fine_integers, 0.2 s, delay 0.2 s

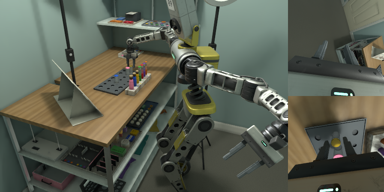R 350 -583 873, 0 0 -100, -89 45 0, 41. L 63 757 1089, 71 4 -70, 45 -80 41, 50. Base. Camera 360 1239 1606, -6 -87 -49, -100 7 0
34963,-58310,87270,16462,-26729,36,4147,6258,75692,108896,25674,8916,11013,5032,0,0,0

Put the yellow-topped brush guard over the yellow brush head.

34965,-58350,85580,16469,-26743,52,4147,6278,75705,108867,25675,8916,11013,5032,0,0,-2
